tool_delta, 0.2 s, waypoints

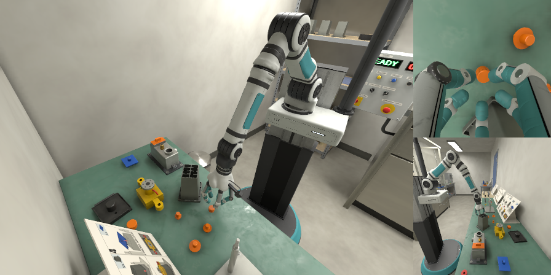R 60 644 491, -15 98 -12, -94 -10 33, 37, tips 0 -27 146, 26 -8 147, 15 22 147, -15 21 146, -25 -8 147. Base. Camera 1559, 2 57 82, 100 -4 0

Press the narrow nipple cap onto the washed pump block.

R500502501500500500501t500500500i500500500m500500500r499501500l500500500 B500500500
